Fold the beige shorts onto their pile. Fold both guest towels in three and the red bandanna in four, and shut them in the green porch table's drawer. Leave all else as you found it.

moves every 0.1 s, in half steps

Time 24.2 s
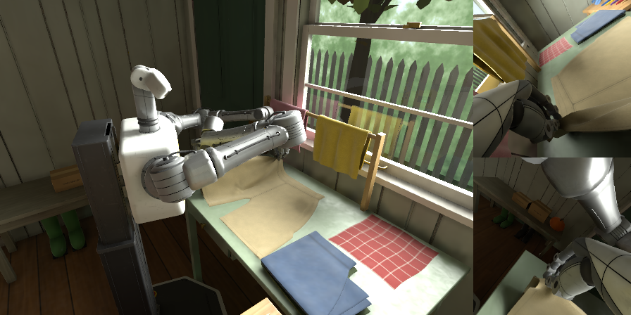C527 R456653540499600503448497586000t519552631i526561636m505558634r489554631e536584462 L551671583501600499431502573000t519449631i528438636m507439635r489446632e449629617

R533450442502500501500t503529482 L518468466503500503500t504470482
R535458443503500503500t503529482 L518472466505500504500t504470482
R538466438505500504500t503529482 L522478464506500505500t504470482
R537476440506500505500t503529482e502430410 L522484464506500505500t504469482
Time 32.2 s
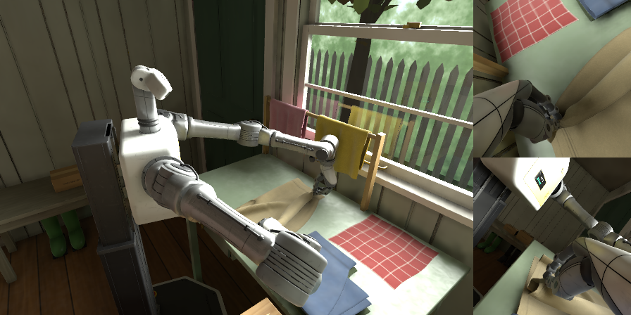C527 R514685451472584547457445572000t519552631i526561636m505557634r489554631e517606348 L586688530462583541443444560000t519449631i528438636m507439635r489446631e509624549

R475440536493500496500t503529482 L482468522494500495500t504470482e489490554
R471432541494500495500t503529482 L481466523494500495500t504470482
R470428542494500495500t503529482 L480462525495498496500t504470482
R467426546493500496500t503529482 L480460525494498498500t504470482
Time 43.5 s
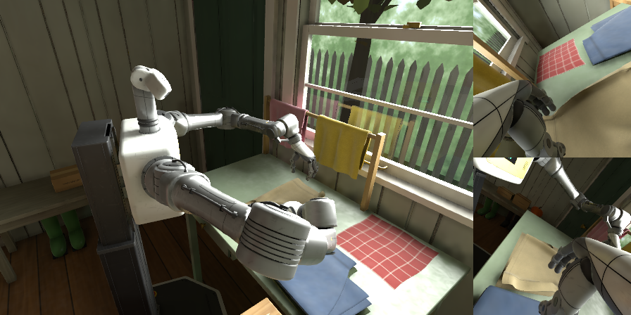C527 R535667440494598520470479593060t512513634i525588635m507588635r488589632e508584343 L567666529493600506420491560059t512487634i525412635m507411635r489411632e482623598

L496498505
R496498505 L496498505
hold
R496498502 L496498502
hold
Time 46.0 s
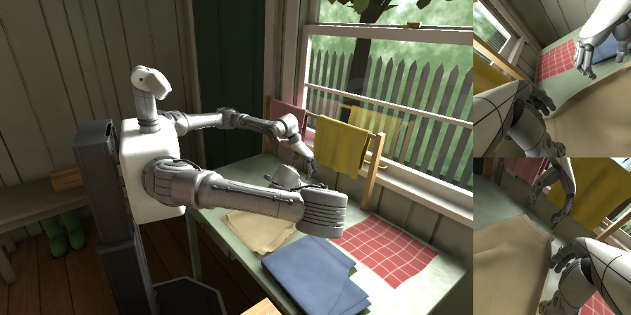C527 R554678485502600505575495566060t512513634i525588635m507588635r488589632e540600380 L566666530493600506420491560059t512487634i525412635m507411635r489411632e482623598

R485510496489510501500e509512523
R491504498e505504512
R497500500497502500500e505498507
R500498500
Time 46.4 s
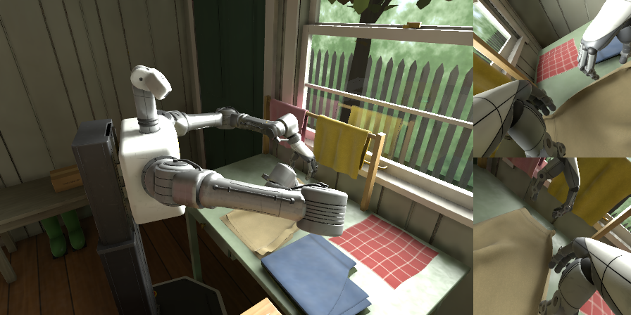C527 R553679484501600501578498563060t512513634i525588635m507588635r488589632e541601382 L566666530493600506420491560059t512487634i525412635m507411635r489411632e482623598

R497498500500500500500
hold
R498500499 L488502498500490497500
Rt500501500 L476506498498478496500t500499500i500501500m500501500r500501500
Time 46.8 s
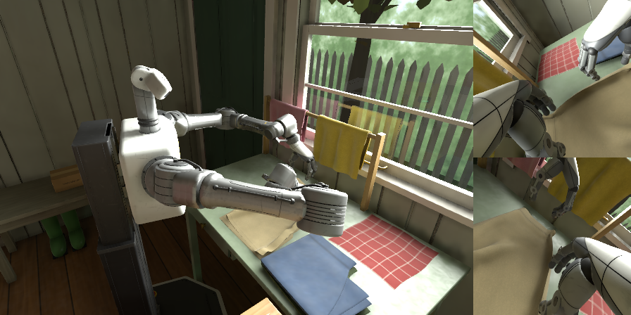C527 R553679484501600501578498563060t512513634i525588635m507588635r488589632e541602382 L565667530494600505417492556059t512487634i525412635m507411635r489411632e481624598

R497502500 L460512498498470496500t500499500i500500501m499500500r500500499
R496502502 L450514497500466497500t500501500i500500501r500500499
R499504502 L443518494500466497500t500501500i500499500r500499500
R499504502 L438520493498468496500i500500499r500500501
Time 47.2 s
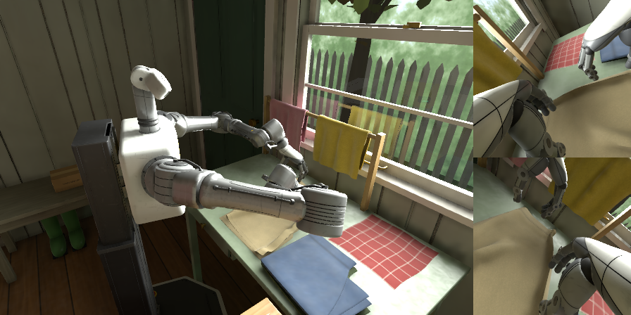C527 R553680484501600501578498563059t513513634i525588635m507588635r488589632e541602383 L555670529496600503406495533059t512487634i525412636m506412635r489411631e475630602

R497504500 L433522493498468496500m501500500
R497504500 L430522494500468497500
R497506500 L430524494500468497500t500499500
R497506500r500499500 L434524492500468497500
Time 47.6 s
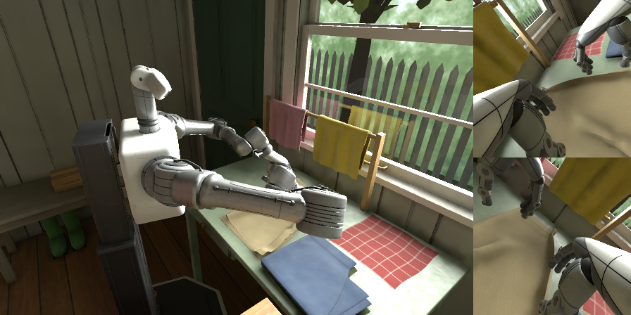C527 R553682484501600501578498563059t513513634i525588635m507588635r488589632e541604383 L540675527499600500400499509059t512487634i525412635m507412635r489411632e468639604

R497506500m500499500 L437526492501468498500i500501500e486538491
R497508500 L441526493501468498500e490538487
R497508500 L448526493501468498500e493542484
R497508500 L457526495500468497500
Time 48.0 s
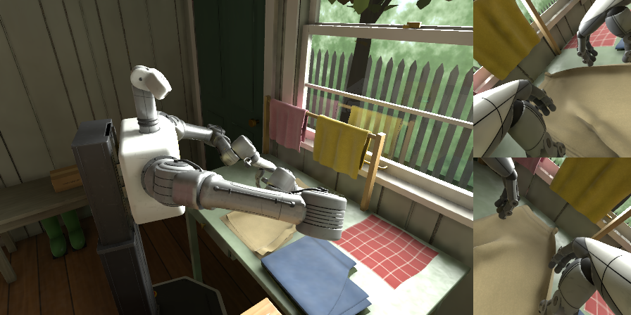C527 R553684484501600501578498563059t513513634i525588635m507588635r488588632e541605383 L529681526501600500401501485058t513486634i525412635m507412635r489411632e465648602

R500510500 L473524495501476498500
R500514500 L488526498
R498520499 L496530499
R498522499 L497530500
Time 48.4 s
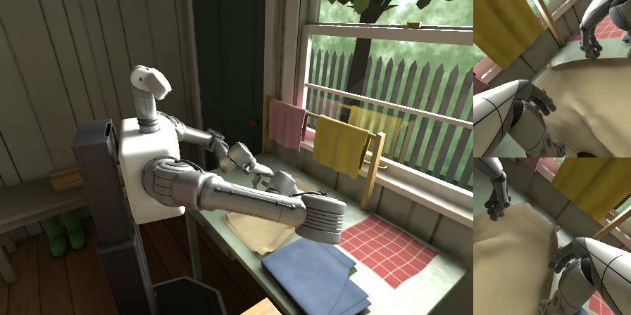C527 R553688484501600501578498563059t513513634i525588635m507588635r488588632e541608383 L526687526502600500403502477058t513486634i525413635m507412635r489411632e463654599

R497520500 L498524499
R497518500 L500520500
R497512500 L499514502
hold
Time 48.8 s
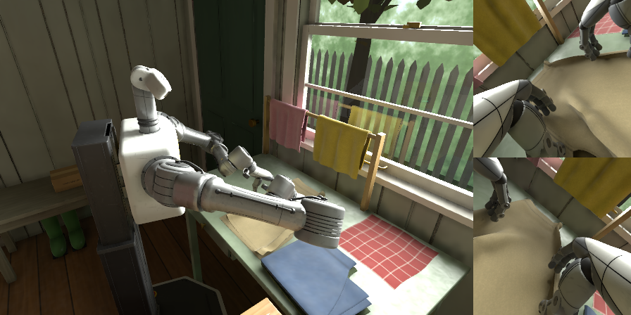C527 R553691485501600501578498563059t513513634i525588635m507588635r488588632e541611384 L526691526501600501403502477058t513486634i525413635m507412635r489411632e462656598

hold
R498498499
hold
L498498499
R500500497 L500498497
hold
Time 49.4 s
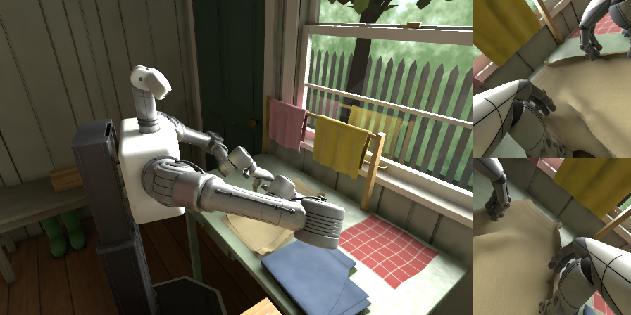C527 R553691484501600501578498563059t513513634i525588635m507588635r488588632e541611383 L527691526502600501403502477058t513486634i525413635m507412635r489411632e462656598

R500498497
L498498499
hold
hold
R497504503 L498504499
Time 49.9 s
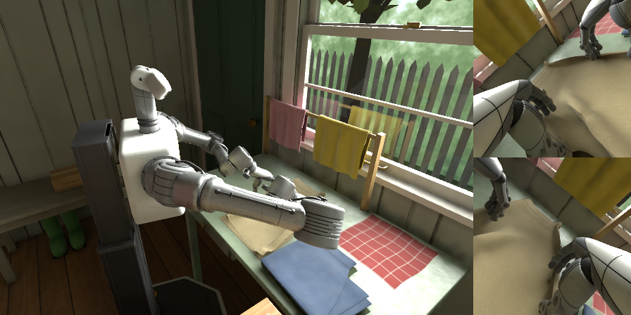C527 R553691484501600501578498563059t513513634i525588635m507588635r488588632e541611383 L527691526502600501403502477058t513486634i525413635m507412635r489411632e462656598

R497510503 L498510499
R496514502 L499514502
R495516503 L499516502
R495516503e502510510 L497516500e496502502
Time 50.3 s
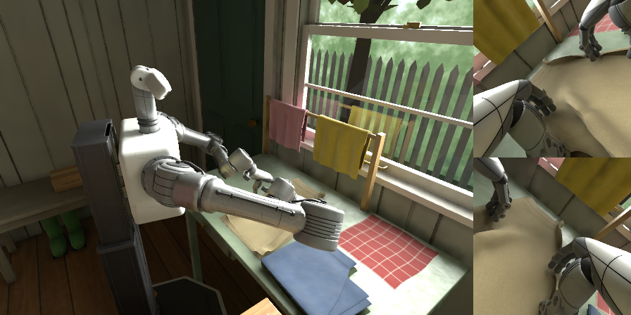C527 R553694485501600501578498563058t513513634i525588635m507587635r488588632e541614384 L527694526501600501403502477058t513486634i525413635m507412635r489411632e461658598

R496514502 L498514499
L498508499
R497506500i500499500m500501500
Rt500503500i500497500m500498500r500498500 Lt500497500i500502500m500503500r500503500
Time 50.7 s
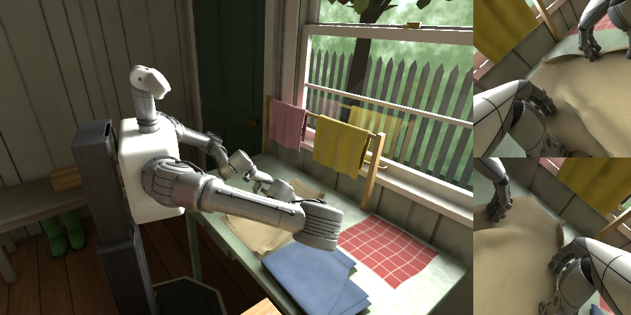C527 R553695485502600501577498563058t512513634i525588635m507587635r488588632e541615385 L527695525501600501403501477058t513486634i525413635m507412635r489411632e461658598

Rt500509500i500495500r500494500 Lt500491500i500505500m500502500r500506500
Rt501519498i499491499m500495500 Lt501481498i499510499m500505499
Rt502527495i499487498m500493499 Lt502475496i499513499m500507499r500504500
Rt502528494i499485498m500490499r500496500 Lt502475494i499513498m500509499r500505500
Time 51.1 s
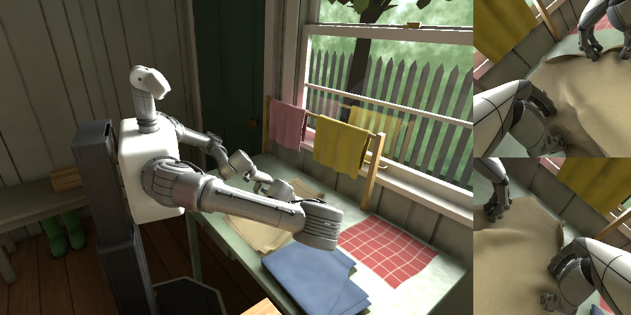C527 R553695485502600501577498563037t515528632i524579634m507584634r488583632e541615385 L527695525501600501403501477036t515471633i524422634m507417634r489417632e461658598

Rt500515497i500491499m500491499r500494500 Lt500487497m500508499r500507500
Rt498501501i500497500m500493500r500492500 L497502500t499499501i500504500m500506500r500508500
Rt498495503m500494501r500492500 Lt498505503i501501501r500507500
Rt498493502i500501501m500496501 Lt498506502r500505500
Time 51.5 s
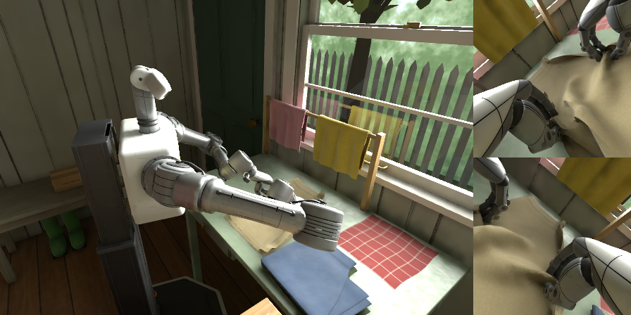C527 R553695485502600501577498563019t517539631i524571633m507577634r488574632e541615385 L527695526502600501403502477020t517463632i524429634m507424634r489426632e461658598

Rt498494502r500497500 Lt498504501m500502500r500504500
Rt498494501i501502501m500499500r500501500 Lt498505501i500498501m500500501r500500499
Rt498490502i501506501m500502501r500506500 Lt498509502i500494501m500497501r500495500
Rt498487502i501508501m500504501r500509500 Lt498512502i500491501m500495501r500491500
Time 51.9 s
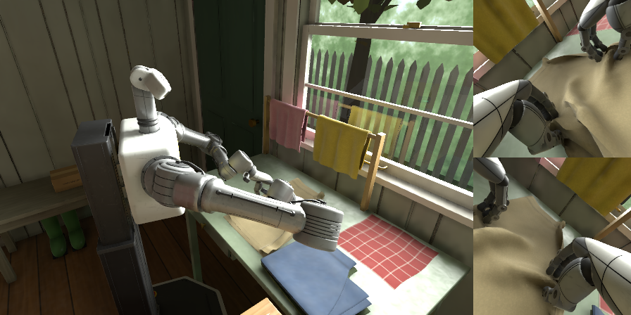C527 R553695485502600501577498563026t516533633i525573635m507577634r488574632e541615385 L527695526502600501403502477027t515469633i524428635m507424635r489427631e461658598

Rt498488501i500508501m500504501 Lt498511501r500492500
Rt498489501i500506501m500504501 Lt499509500i500493500m500496500
Rt498490501i500505501 Lt499507500m499497500
Rt498491501i500504500m500503501 Li501495500
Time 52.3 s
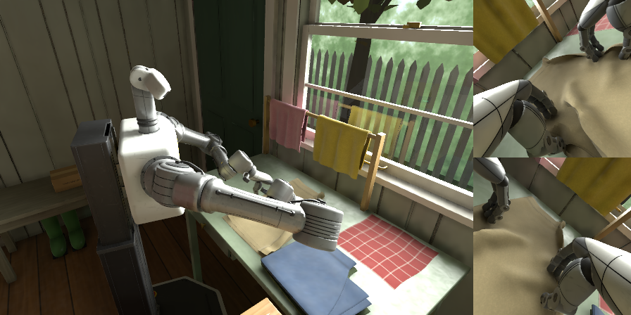C527 R553695485502600501577498563040t514524634i525580636m507580635r488581632e541615385 L527695525502600501403502477043t514479634i524420635m507420635r489419631e461658598

Rt499496501i501500500m500501501r500498500 Lt500500501i501499500m500500501r500502500
Rt500502500i500498500r500496500 Lt500496500i500501500r500504500
Rt501508499i500494499m500499500r500494500 Lt501486497i499507499m500503499r500504500
Rt501514497i499492498m500497499 Lt502475494i499513498m500506498r500503500
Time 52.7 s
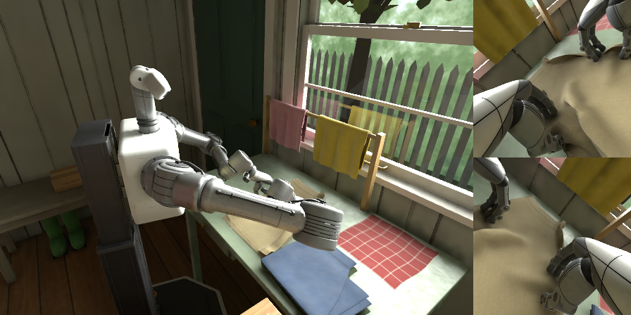C527 R553695485502600501577498563035t515527634i525577635m507579635r488575632e541615385 L527695525502600501403502477033t515471633i524423634m506422634r489423631e461658598

Rt501517496i499491498m500496499 Lt502473492i499515497m500508498r500503500
Rt501520494i499489498m500493499r500498500 Lt501478493i499513497m500508499r500504500
Rt500513496 Lt499491497i500508498m500506499r500505500
Rt499505499i500496500r500497500 Lt498502502i500503500m500503500r500505500
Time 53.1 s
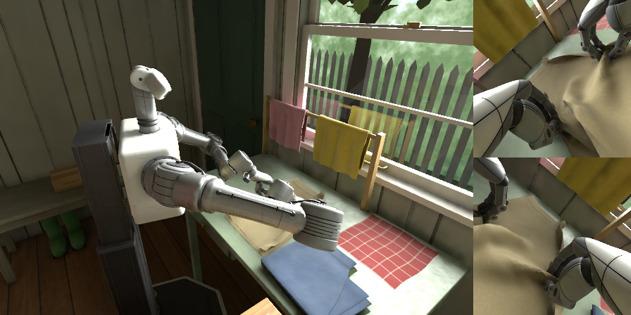C527 R553696485502600501577498563011t518544629i524567633m507574634r488573632e541615385 L527696526502600501403502477004t519452628i524433633m507430633r489428631e461658598

Rt498501501i500497500m500496500r500496500 Lt497506503i500501501m500501501r500505500
Rt498499501i500498500 Lt497508503i500499501
Rt499505499i500495499m500494500r500497500 Lt498505502i500500501m500501501r500504500
Rt499505499 Lt498504502i500499501
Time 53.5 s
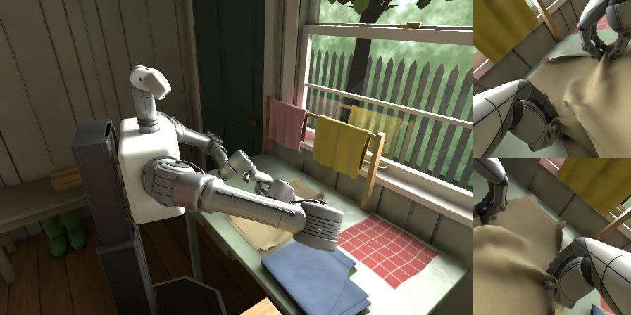C527 R553695485502600501577498563009t518543630i524566634m507571634r488569632e541615385 L527695526502600501403502477012t517460632i524433634m507431634r489433632e460658598

Rt500512496i499491498m499493499r500498500 Lt499498500i500502500m500502500
Rt500514495i499490497m499493499r500497500 Lt500489497i500506498m500504499r500502500
Rt501520491i499486495m500492498 Lt501482493i499511497m500507498
Rt501519492i499486495m500492498r500497500 Lt501480491i499512496m500507498r500502500
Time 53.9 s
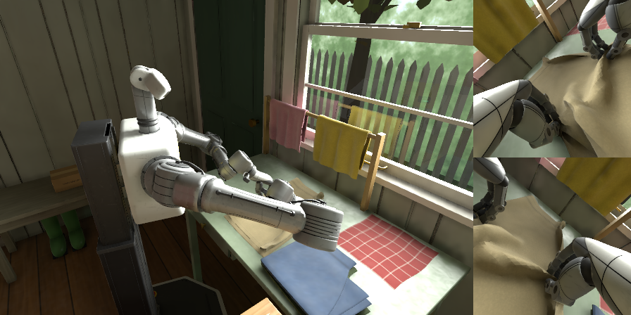C527 R553695485502600501577498563003t518547630i525565634m506568634r488566632e541615385 L527696526502600501403502477001t518453630i524437633m507435633r489435632e461658598

Rt502524488i498482493m500490497 Lt502477488i498515494m499508497r500502500
Rt502524488i497481493r500498500 Lt502478489m499507498r500502500
Rt502525486i497479492m499488496r500497500 Lt502475487i498517493m500508498
Rt503526485 Lt503474486i498519493r500502500
Rt503526486i498478491r500497499 Lt503473485i498520492m500508497r500503500
Rt503526485m500488495 Lt503473485i497521492m499509496
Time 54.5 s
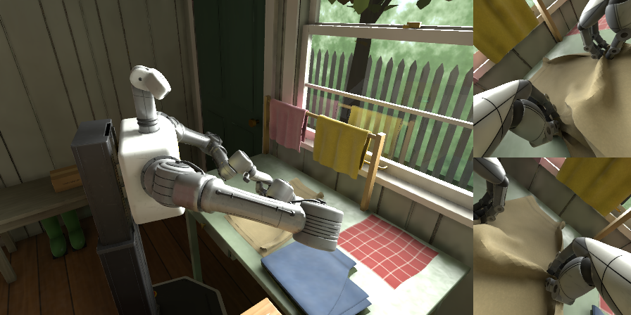C527 R553695485502600502577498563001t519549630i524565635m506567635r488562632e541615385 L527695526502600501403502477000t519451630i526437634m506438634r489438632e461658598

Rt503527485i497478490m500487495 Lt503472484m499510496r499503500
Rt503527485r500498500 Lt503473485
Rt503527485i498477490 Lt503472485i495521491m500508497r500502500
Rt503527485 Lt503472485i495522491m500509497
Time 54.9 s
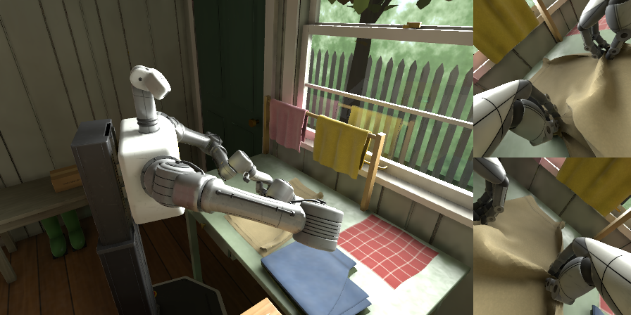C527 R553695485502600502577498563000t519549630i523565635m506566635r488561632e541615385 L527695526502600501403502477000t519450630i526437635m505440633r489441632e461658598

Rt503527485 Lt503472484r500502499
Rt503527485i494479491m500488495r500499500 Lt503471483i495523490m500510496
Rt503528485m500488495 Lt503470483i494524490r500503500
Rt503528484r500498500 Lt503471483
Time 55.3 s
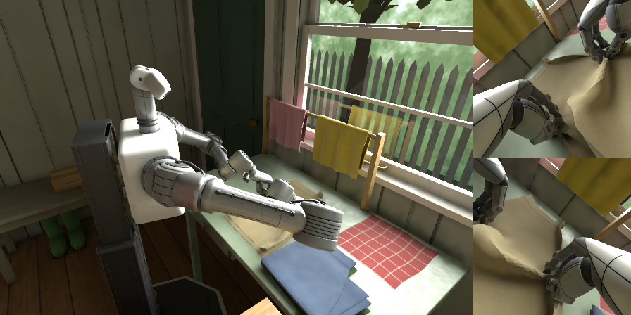C527 R553695485502600501578498563000t519549630i530561634m506565635r488560632e541615385 L527695526502600501403502477000t519449631i530439635m505443633r489443631e461658598

Rt503528484 Lt503471483m500509496r500502500
Rt503528484i491480491m500487495 Lt503470483
R498500499t503528484 L498496499t503470483r500501500
R498490499t503528485 L497486497t504470483m500509496r500501500
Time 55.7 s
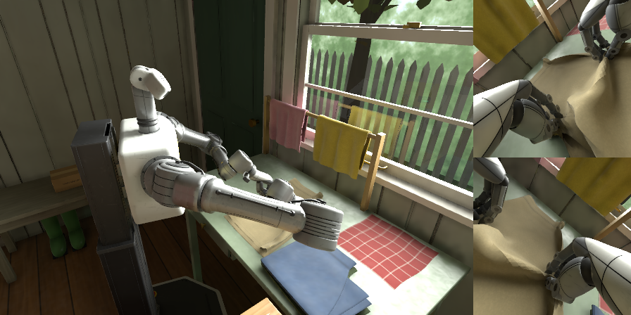C527 R553695485502600501577498563000t519550630i526563635m506564635r488559632e541614385 L527695526502600501403502477000t519449631i531440635m505443634r489444631e461658598

R498478499t503528484i496476489 L497476497t503470482r500501500
R498466499t503528484r500499500 L498466499t503471483r500501500
R497460500t503528484 L497460500t503472483i489523490m500504498r500502500
R497458500t503528483m500489495r500499500 L497456500t503472483
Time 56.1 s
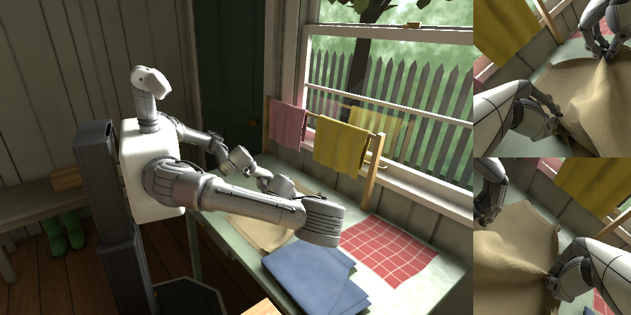C527 R553690485501600501578498563000t519550631i520565636m506562634r488558632e541610384 L527690526502600501403502477000t520445630i532439635m505449631r489446632e463656598

R498458499t503529483e502462501 L497458500t503473483i490525489m500504498e517476504
R500458500t503529483 L500460500t503474484i492529487e517476504
R498464499t503529483 L500466500t503474483e514482502
R497472500t503529483 L497472500t503474483e510486501
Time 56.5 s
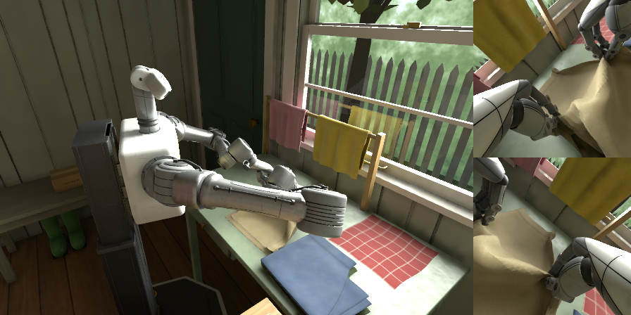C527 R553681485501600501578498563000t519550631i520565636m506562634r488558632e541603383 L527681526502600501403502477000t520444630i528434637m505450631r489447632e466651599

R497482500t503529483 L497480500t503474483e507490501
Rt503529483 Lt503474484
Rt503529483 L498498499t503474484
Rt503529483 Lt503474484
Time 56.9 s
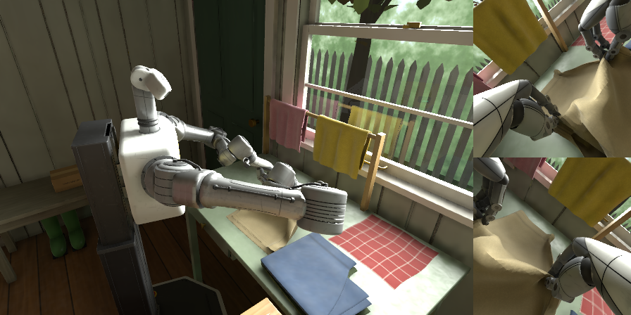C527 R553679485501600501578498563000t519550631i520565636m506562634r488558632e541601383 L527678526502600501403502477000t520443630i528434637m505452630r489447632e467650599

Rt503529483 Lt503474484
Rt503529483 Lt503474483r500501500
Rt503529483 Lt503474483
Rt503529483 Lt503474483
Rt503529483 Lt503474483e505478509
Rt503529483 Lt503474483e516440521
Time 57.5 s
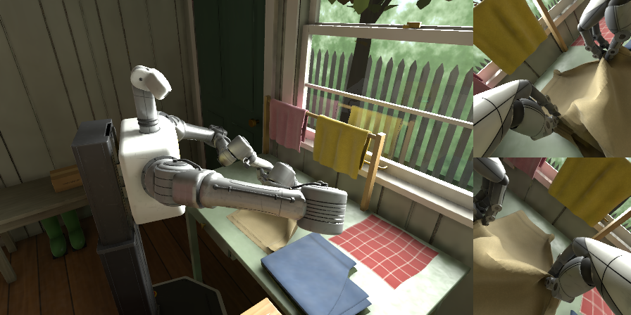C527 R553679485501600501578498563000t519550631i520565636m506562634r488558632e541601383 L527678525501600501403502477000t520443630i528434637m505452630r489448632e468648599

Rt503529483 Lt503474483e525406529
Rt503529483 Lt503474483e526400525
Rt503529483 Lt503474483e527400515
Rt503529483 Lt503474483e526398509
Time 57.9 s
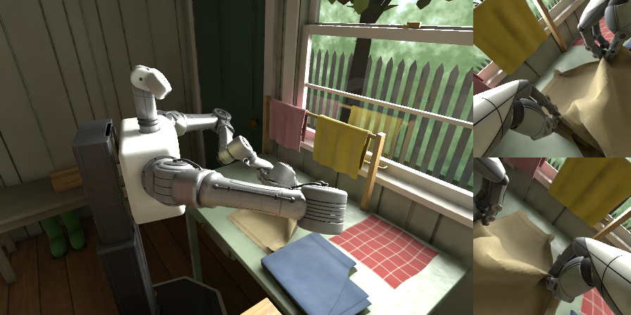C527 R553679485501600501578498563000t519550631i520565636m506562634r488558632e541601383 L527678525502600501403502477000t520443630i528434637m505452630r489448632e473628604

Rt503529483 Lt503474483e526396503
Rt503529483 Lt503474483e524402496
Rt503529483 Lt503474483e526406488
Rt503529483 Lt503474483e524404481
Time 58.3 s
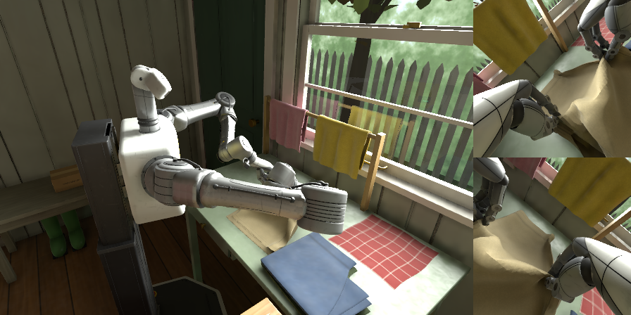C527 R553679485501600501578498563000t519550631i520565636m506562634r488558632e541601383 L527678525502600501403502477000t520443630i528434637m505452630r489448631e479607603

R498496499t503529483 Lt503474483e522410477
R498486499t503529483 L497486500t503474483e511434483
R497472500t503529483 L497472500500500500500t503474483e501458493
R497462500t503529483 L497462500t503474483
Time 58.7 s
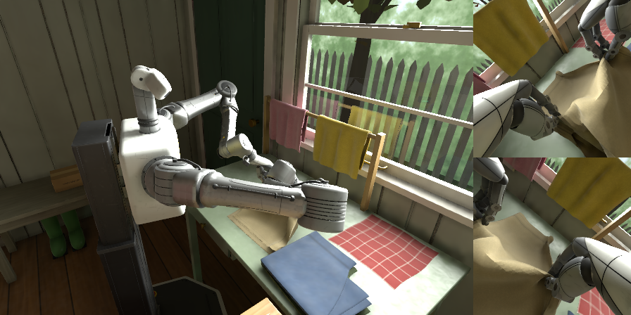C527 R553675485501600501577498563000t519550631i520565636m506562634r488558632e541599383 L527675526502600501403502477000t520443630i528434637m505452630r489448632e481593600

R497454500501500498500t503529483 L497454500t503474483
R498450499t503529483 L498450499t503474483e491446498
R498448499t503529483 L497448497501500498500t503474483e498380465
R498448499t503529483 L497450497t503474483e500318422
